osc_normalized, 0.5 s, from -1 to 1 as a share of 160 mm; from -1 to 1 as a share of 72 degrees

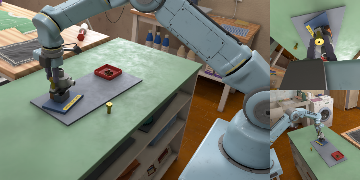R 694 134 137, 0 0 -100, 100 -2 0, 21. Base. Camera 72 658 586, 43 -74 -52, -84 -54 9

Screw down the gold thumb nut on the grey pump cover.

[0.031, 0.049, -0.001, 0.002, -0.001, -0.799, 0.56, 0.000, 0.000, 0.000]
